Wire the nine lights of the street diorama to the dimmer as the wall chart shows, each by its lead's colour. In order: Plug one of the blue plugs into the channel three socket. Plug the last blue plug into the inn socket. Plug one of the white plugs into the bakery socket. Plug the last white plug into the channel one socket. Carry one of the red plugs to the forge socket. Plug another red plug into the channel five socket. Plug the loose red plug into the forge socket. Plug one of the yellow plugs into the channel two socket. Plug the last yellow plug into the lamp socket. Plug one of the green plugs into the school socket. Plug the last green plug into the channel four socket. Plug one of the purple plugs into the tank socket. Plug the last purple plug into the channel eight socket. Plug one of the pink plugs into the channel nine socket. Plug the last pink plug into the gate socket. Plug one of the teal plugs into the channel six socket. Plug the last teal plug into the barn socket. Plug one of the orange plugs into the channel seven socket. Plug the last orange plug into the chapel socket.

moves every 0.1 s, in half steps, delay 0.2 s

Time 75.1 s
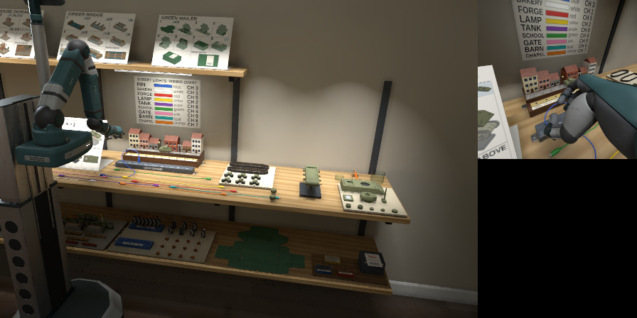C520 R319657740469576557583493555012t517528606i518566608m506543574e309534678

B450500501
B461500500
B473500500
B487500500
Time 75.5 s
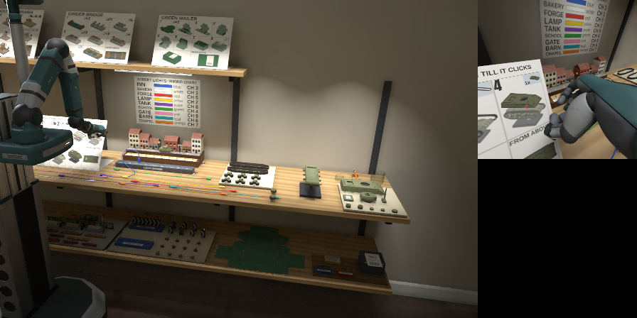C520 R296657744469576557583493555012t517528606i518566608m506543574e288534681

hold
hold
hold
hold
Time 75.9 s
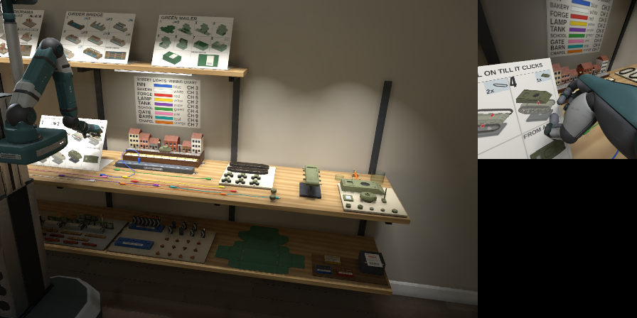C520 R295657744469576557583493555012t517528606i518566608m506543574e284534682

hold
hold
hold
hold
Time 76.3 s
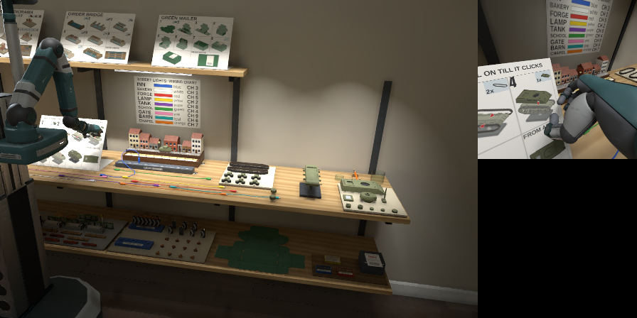C520 R295657744469576557583493555012t517528606i518566608m506543574e284534682

R503504497495506510500
R508510493491514521500
R514516491485522529500
R515520488481528535500
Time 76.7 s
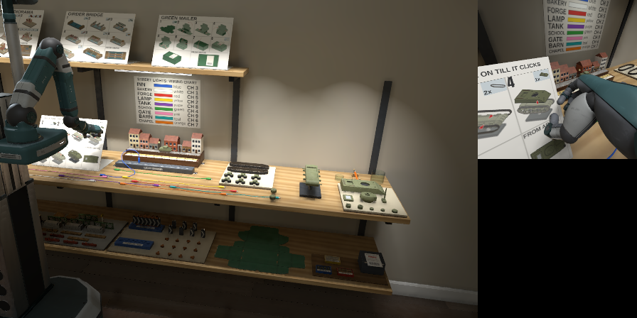C520 R295658743466576556586501551012t517528606i518566608m506543574e284533681

R517522487476534539500
R518524485475540541500
R519524482472542540500
R519526482472544538500
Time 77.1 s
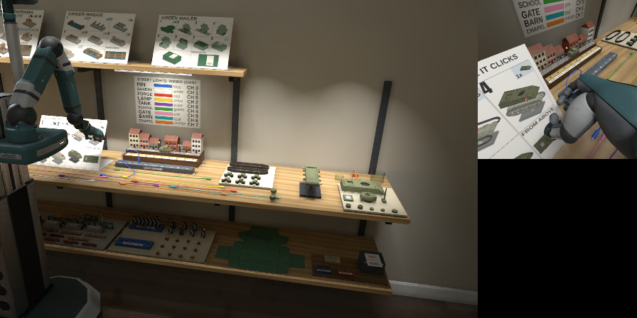C520 R298663740458573554590537522012t517528606i518566608m506543574e285532679

R520524484471546536500
R519524482469548533500
R517524483469548531500
R515526484467550527500
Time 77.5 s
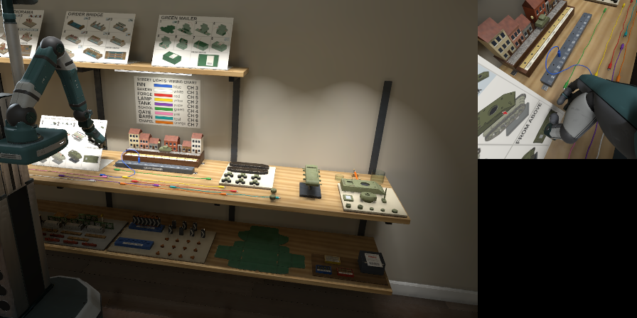C520 R302668737457573553578560481012t517528606i518566608m506543574e287533679

R515526484467550525500
R515526482465550521500
R515524482464550518500
R513524484463550516500
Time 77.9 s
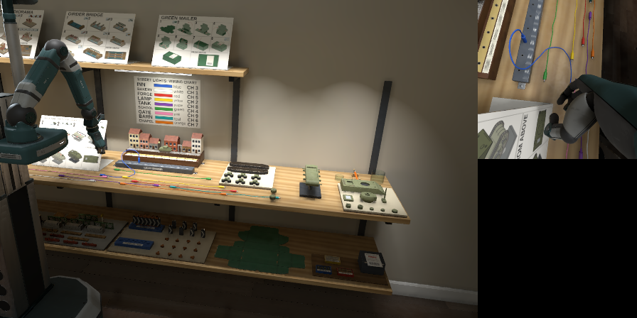C520 R304674734462578550556563446012t517528606i518566608m506543574e290537683

R512524487462550512500
R510526488459550509500
R508528486457550505500
R508530486456548502500
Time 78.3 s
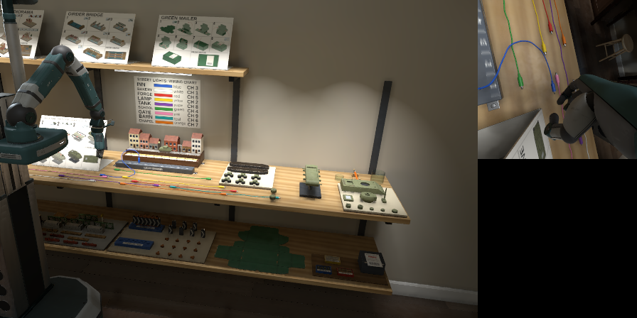C520 R308679730471587540523546415012t517528606i518566608m506543574e294544690

R508532488455546500500
R508534488456544497500
R509538490459538494500
R507542491466530494500
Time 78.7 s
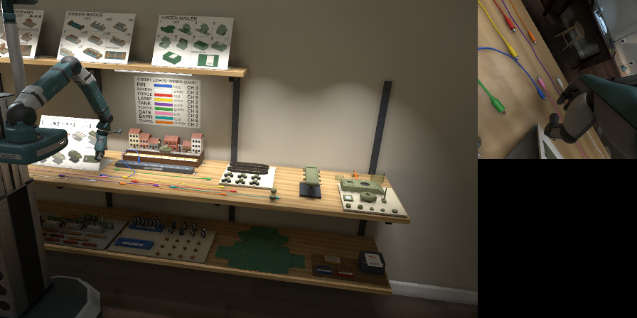C520 R310687726483598514487512402012t517528606i518566608m506543574e298558699

R502548495480516497500
R499548498493506498500
R500530500
R500510500502500499500
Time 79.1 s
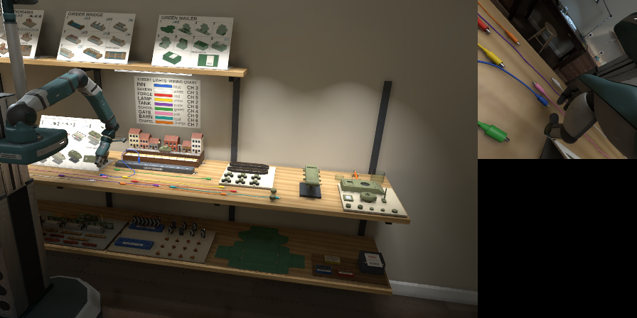C520 R311696725486599503477499403012t517528606i518566608m506543574e300572704

hold
R499498498
hold
R501500497
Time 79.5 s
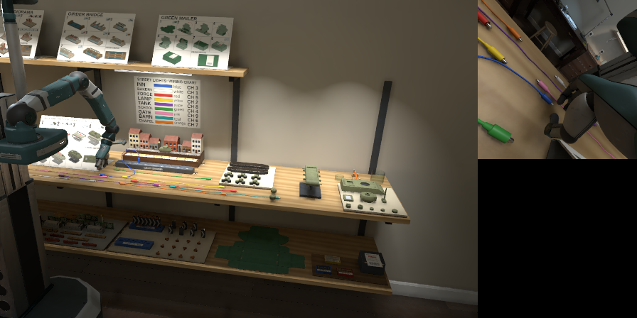C520 R311697725487599503477500403012t517528606i518566608m506543574e300573704

R505506485500502500500
R510512471500506500500
R512524464500508500500
R510536469500506500500t500504500i500496500
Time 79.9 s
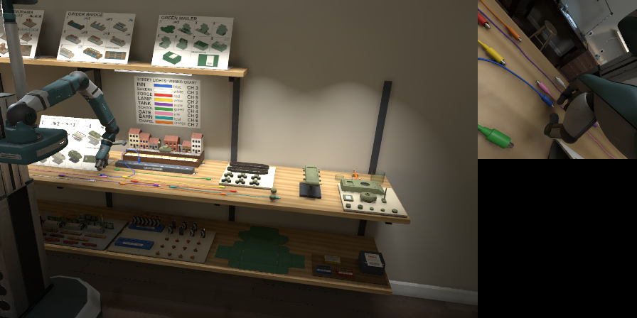C520 R312699722487599503475500403012t517528606i518566608m506543574e302573704

R504536482t500502499i500498499m500500499
R500526494t500503500i500497500m499500500
R500514500t500501500m500500499
R500506500t500502499i500498500m500500497
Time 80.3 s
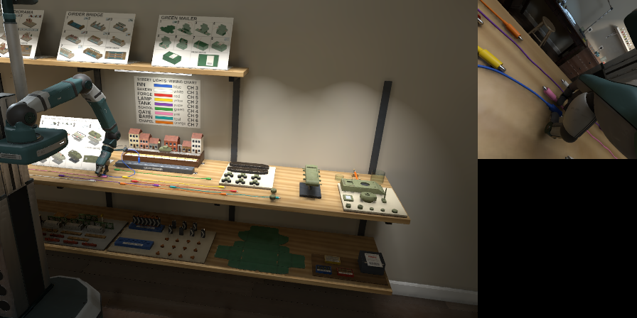C520 R314705717486599504472500404007t517531606i518563606m506543574e305576704

hold
Rt500502499i500499500m500500497
Ri500499501m500500497
R502504499502500499500t501501500i500499501m500500497
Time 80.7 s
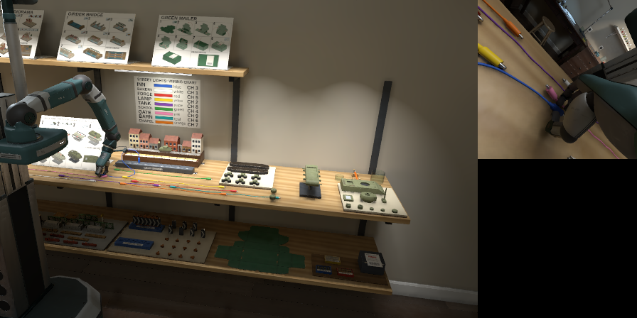C520 R313706717487599504472500404005t517533605i518561606m506543571e305577704

Rt501501500i500499501m500500497
Rt500502500i500498501m500500497
Rt500502500m500500497
Rm500501498
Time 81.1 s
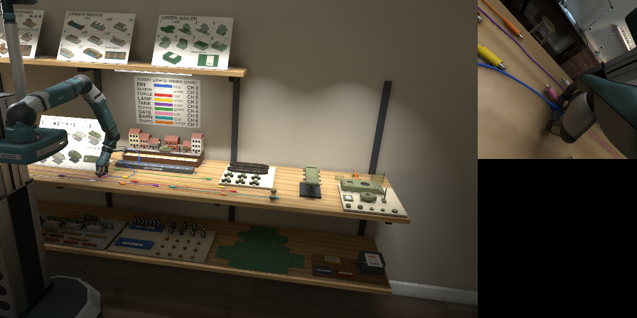C520 R313706717487599504472500404002t518534605i518560606m506543567e305577704

Rt500502500i500498500m500501498
hold
Rt500502500
hold
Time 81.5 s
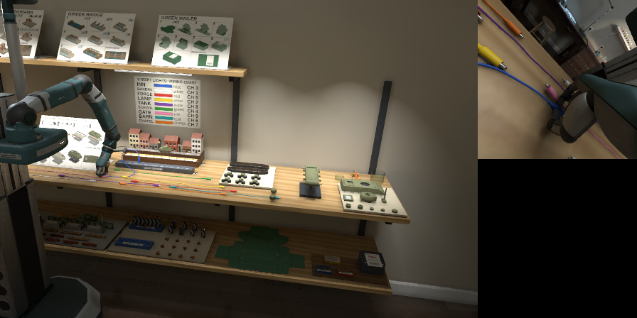C520 R314706717487599504472500404001t518535605i518559607m506544564e305577704

hold
R500486500t501504499i501496499
R500472500503498501500m500500499
R503470501511488507500
R504476500521476511500t500502499i500498499
R506484500529464515500t500501499m500500501
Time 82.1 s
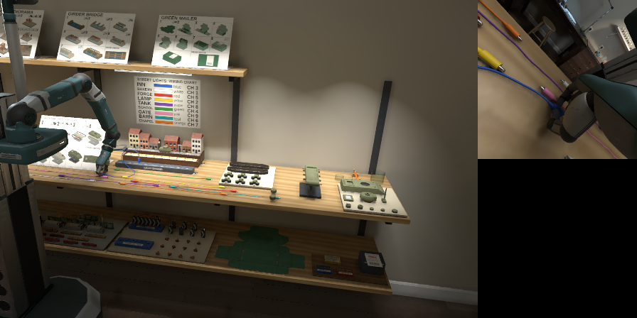C520 R314702718486599506473502404001t518536606i519559607m506544564e304572702

R509490501534456517500m500500502
R510494503535452515500m500500503
R508496504536448512500
R508496504536446510500t500502500
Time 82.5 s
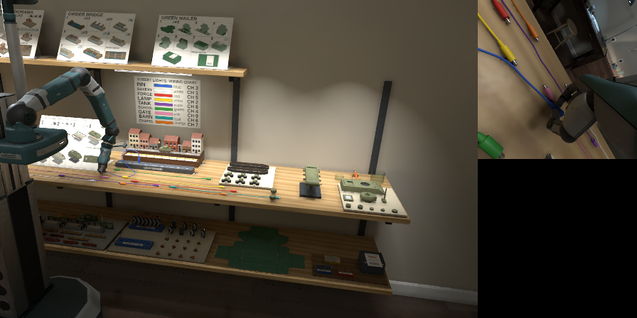C520 R315699718471593521499522402001t518535605i518559607m506544565e306564698

R506496504534446506500
R507496506533444503500
R507498506532442501500
R507498506529442498500
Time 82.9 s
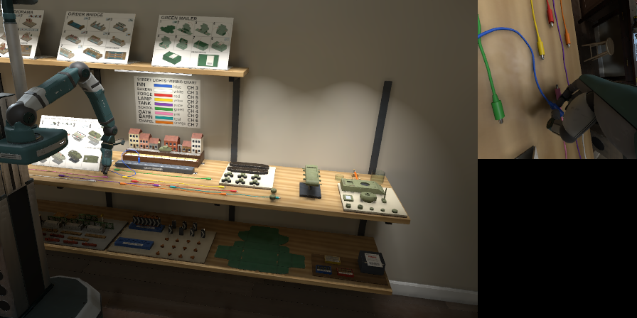C520 R316698720455584530534547418001t518536606i518559607m506544566e307559694

R507498506526442497500
R505498509525442493500t500503499i501497499m500500499
R505498509524442491500t500504498i501496498m500500498
R505496507523440487500
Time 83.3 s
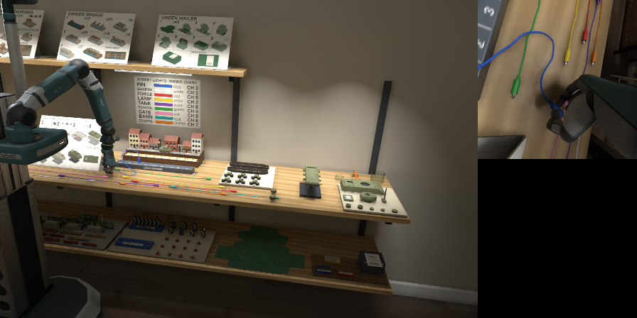C520 R317698721444579524563560451001t518536606i518559607m506544566e308556692

R505496507520440486500t500505498i501495498m500500498
R503496507518440485500
R501498508516440481500
R502498510516440479500m500501499
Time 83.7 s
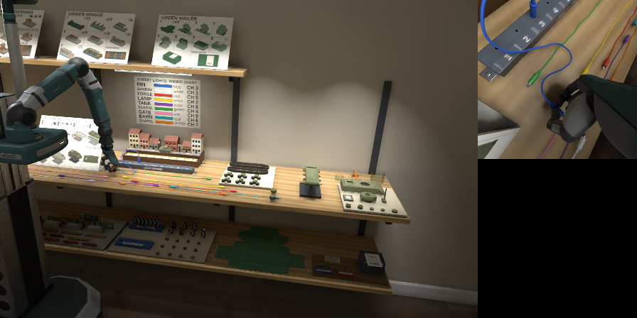C520 R318697722444582510583556499000t518536606i519558608m506544564e308554690

R501496508513440478500
R501496508512442476500
R501498508512442474500
R498498507511442472500
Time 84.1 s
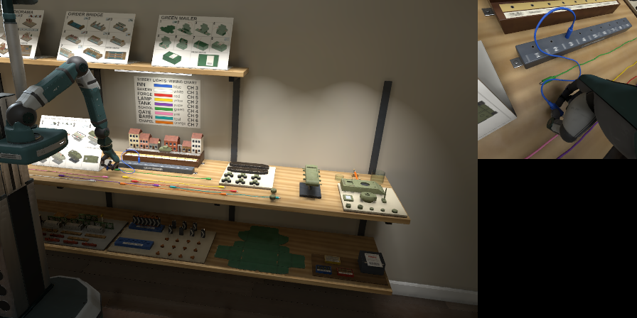C520 R319697724457590496581541541001t518536606i519558608m506545563e307553690

R498498507509444471500
R498500507508444469500
R498502505507444467500
R498502505506446466500
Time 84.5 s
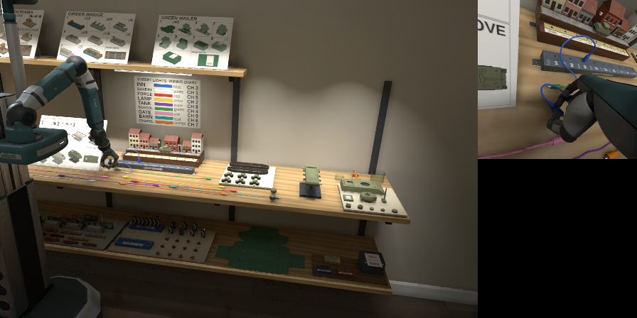C520 R320696725477597489566524571001t518536606i519558608m506545563e305553691

R500504504506448464500
R499506503505450462500
R499510503503452463500
R505522502501464470500i500494497
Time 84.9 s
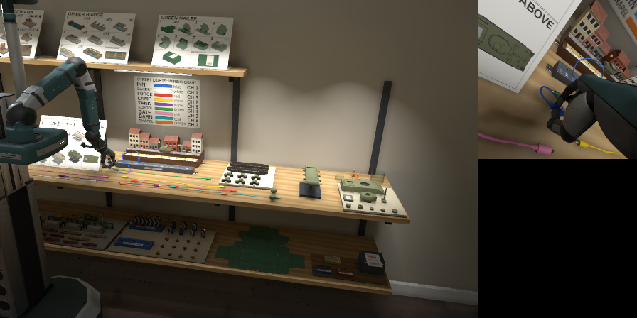C520 R321697726508599490536506593001t518536606i519558608m506545563e304556694

R511532500502476476500t500503498i500496498
R513536500501488487500t500502499i500497499m500499501
R510532498500498496500m500499502
R506518498m500499503
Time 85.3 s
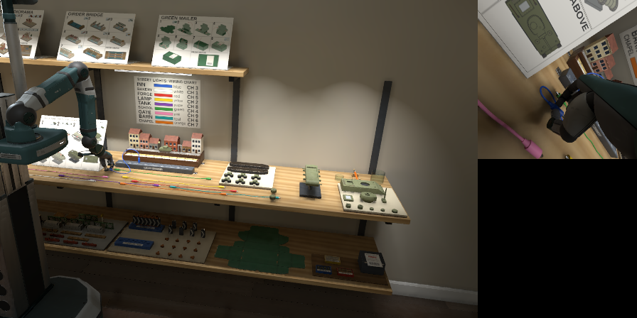C520 R323702727530595496514500599001t518536606i518558608m506545563e306564697

R502506499500500500500t500502499i500498499m500500502
R499502498500492494500t500501500i500499500m500500499
R499502498501484485500t500499500i500501500
R499502498500476477500t500498500i500502500
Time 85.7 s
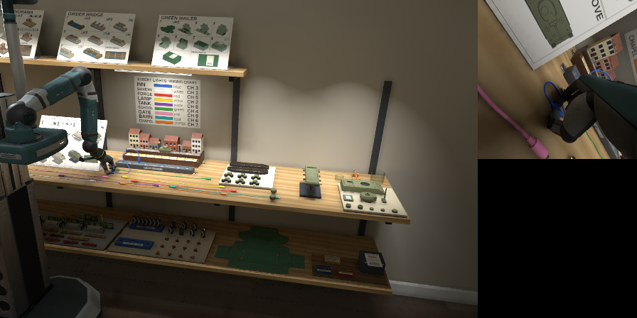C520 R324705727531595496513500599001t518536606i518558608m506544565e307566698

R499504498499470468500
R500504500499466464500
R497504499498468465500t500499500
R499504498498474471500i499502501
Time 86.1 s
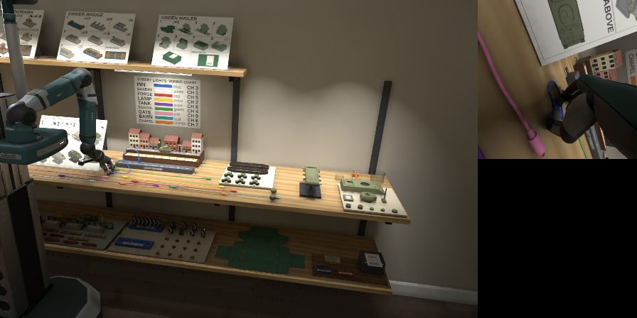C520 R325705727549587504494499600003t518534606i518560607m506544564e307570700

R499504498498482477500t500500501i500500501m500499511
R499504498500490487500t500503500i500498500m500499509
R500504500501494491500t500504499i500496499m500500504
R501504497506486476500t501505498m500500497
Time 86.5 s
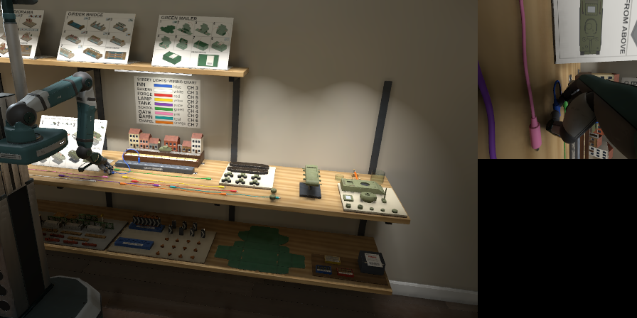C520 R325705727564576513477503597003t518533606i518560607m506543569e306574702

R499504498511478462500i501496499m500500497
R499504496508484469500t501505498i501496499m500500497
Rm500500497
Rm500500497
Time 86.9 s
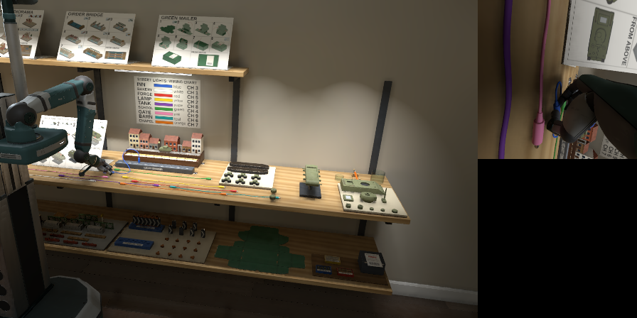C520 R326704727574562524467503594001t517535606i518559607m507543569e306581704

R502504499500500500500i501495498m500500497
Rt501507497i501493497m500501498
Rt502513493i502488494
R499500498t502517490i503484491m500501499
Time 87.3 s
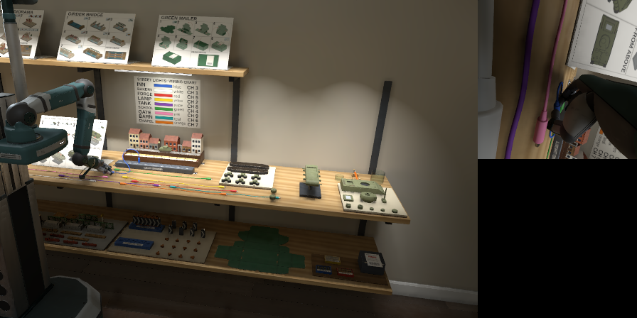C520 R326704727576560525466503594001t518535606i519559607m507543565e306582704

R499488498m500501499
R503472501t502518489i503484490
R505452507503506507500t502515492i503487493m500501499
R506440517508512516500t501511494i502491495m500501498
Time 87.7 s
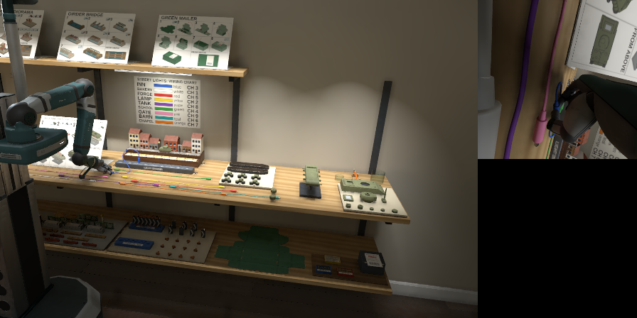C520 R326701727576560525466503594001t518535606i518558607m507545564e306579704

R513440534515520529500t501509495i502492496
R517448547519528540500m500500499
R520454552522532547500
R518456555524534549500
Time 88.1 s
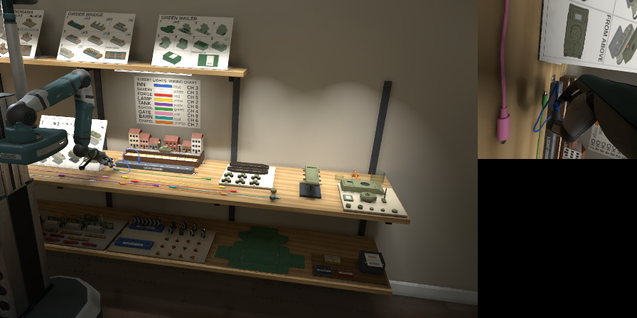C520 R327691732568570522477491597001t518535607i519558607m507546562e304564699

R518460555524534549500
R518462555524534549500t501510495
R516464556525534550500t501511494i501490495m500500501
R516466556525534550500t502513493i501488494
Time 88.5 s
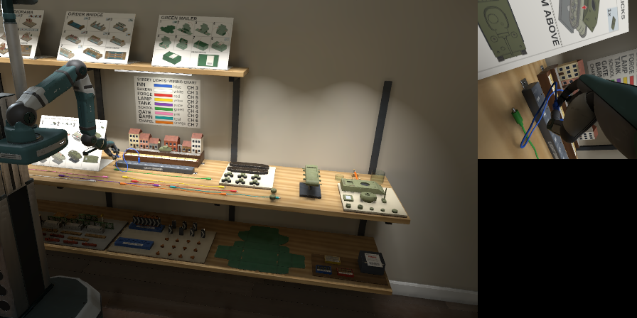C520 R331683744545587522508471595001t518535606i519558608m507546562e303556694

R516468556524534549500t502515491i502487492
R516468554524534549500t503517490i503485491
R516470554524534549500t503519488i504484489
R514472555524534549500
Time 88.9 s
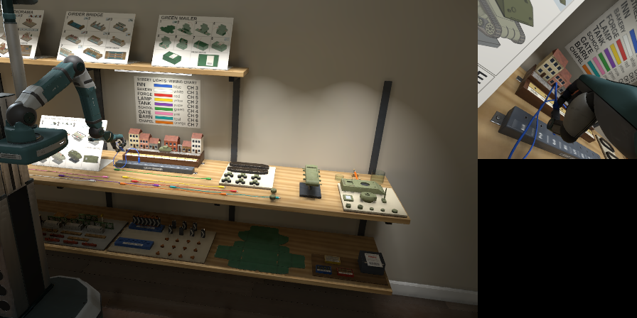C520 R333676756518594530544465583001t518535607i518558608m507546563e302552692

R512474555524534549500
R513476557524534549500
R511482558525534550500
R509492559524534549500
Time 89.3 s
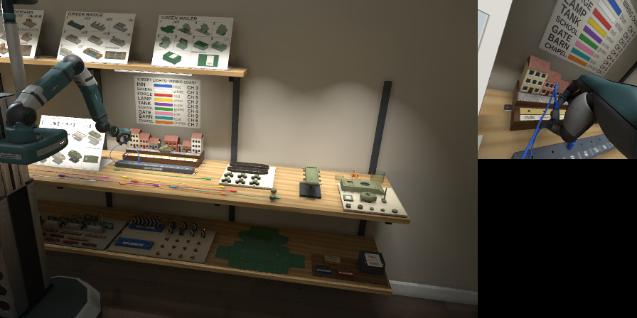C520 R335670771492588547577476559001t518535607i518558608m507546563e302553693

R505518558522528541500
R501548553516520532500
R497570537509510518500
R495578521
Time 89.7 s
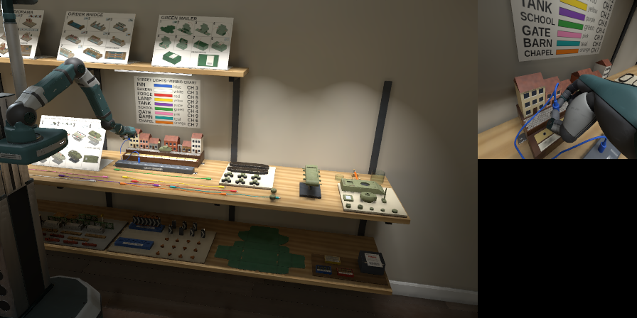C520 R336671782479576562591493540001t518535607i518558607m507546563e302561698

R496566508
R500548500
R501524497t502517489i503485491
R501508497t501513493i502489494m500500499
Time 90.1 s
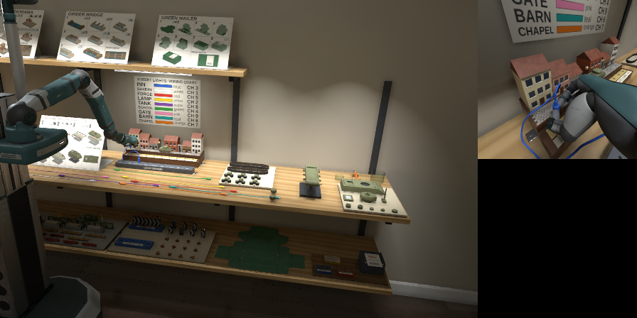C520 R335686787476573564592497538001t518535607i518558607m507546563e304573703

Rt500509495i501493496
hold
Rt500508495
R500502500497498499500t501507496i501494497
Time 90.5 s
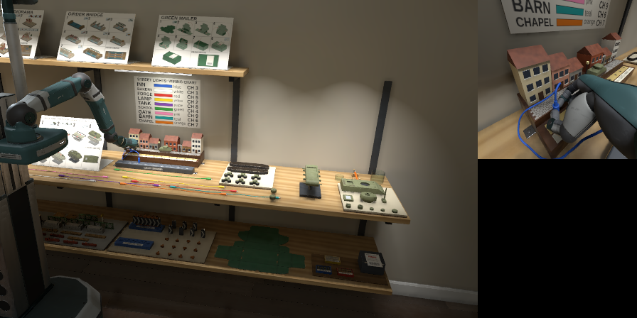C520 R335688787476573564592497538001t518535607i518558608m507546562e304574703

R499508498496496495500t501506497i501495498
R499510498494496496500i501496498m500500501
R500508500494496496500t501505497
R500504500t500505497
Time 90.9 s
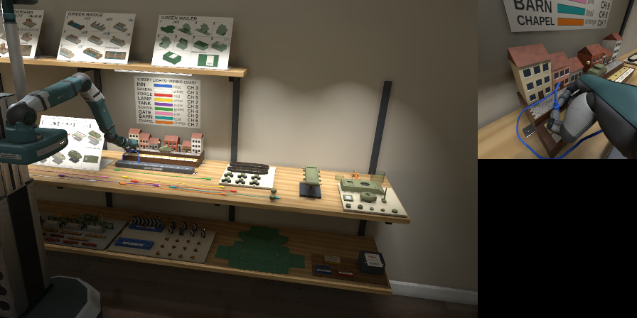C520 R335689786476575562592496540002t518535607i518558608m507546562e304575704

Ri500497498
Rt500504498
Rm500499500
Rm500499501
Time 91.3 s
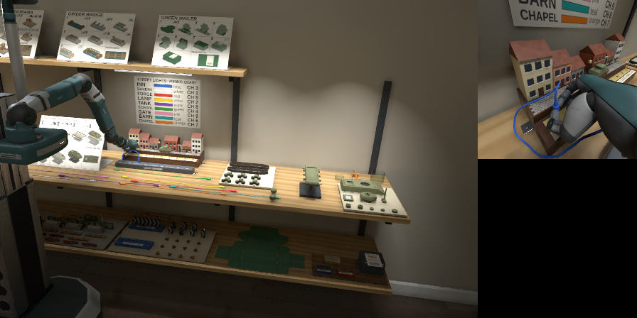C520 R335690786477576560591495541002t518535606i518558607m507546563e304575704

R500504500
R500508500
R500510500
R500508500
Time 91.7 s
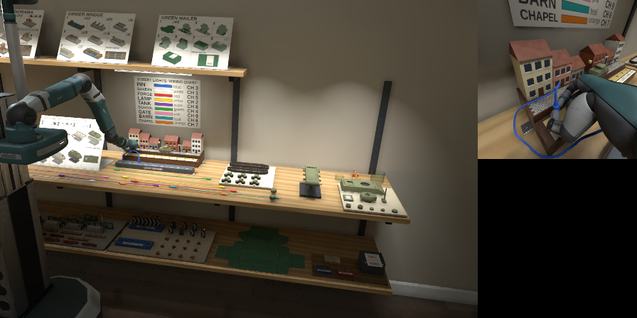C520 R335691786477576560591495541001t518535606i518558607m507545564e304576704

hold
R500504500t500505498i501496499
Rt500506497i501495498m500500499
Rt500507497
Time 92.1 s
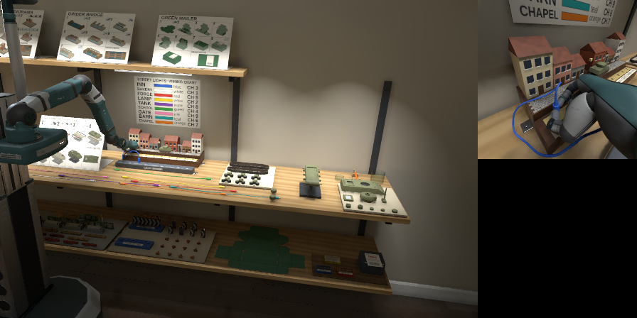C520 R335692786477576560591495541001t518535606i518558607m507545564e304577704

Rt500508496i501494497
Rt501512494i502490495m500500501
R499502498t502518490i503485491
R499504496t502519489i503484490
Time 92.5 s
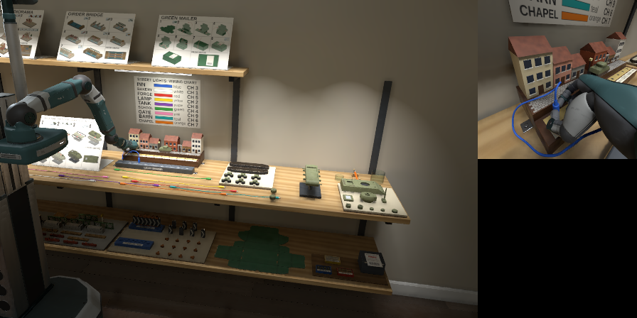C520 R335692786477576560591495541001t518535606i519558607m507545563e304577704

R499506498m500500499
R499508498
R501510497t502519488
R501512497
